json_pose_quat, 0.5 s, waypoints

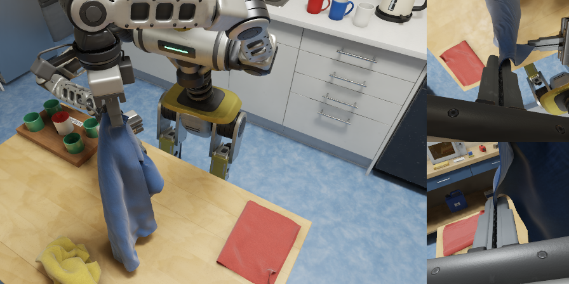R 397 39 1076, 44 90 -9, 90 -44 1, 2. L 492 84 1286, 1 -1 -100, -74 -67 0, 2. Base. Camera 832 422 1691, -64 -27 -72, -40 92 1
{"right": {"position": [0.397, 0.039, 1.076], "rotation": [0.357, -0.624, -0.392, -0.575], "gripper": 0.002}, "left": {"position": [0.492, 0.084, 1.286], "rotation": [0.001, 0.915, -0.404, 0.005], "gripper": 0.002}, "base": [0.000, 0.000, 0.000]}

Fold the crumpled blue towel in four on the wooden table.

{"right": {"position": [0.381, 0.004, 1.096], "rotation": [0.374, -0.620, -0.454, -0.519], "gripper": 0.000}, "left": {"position": [0.480, 0.100, 1.293], "rotation": [0.005, 0.893, -0.451, 0.009], "gripper": 0.000}}
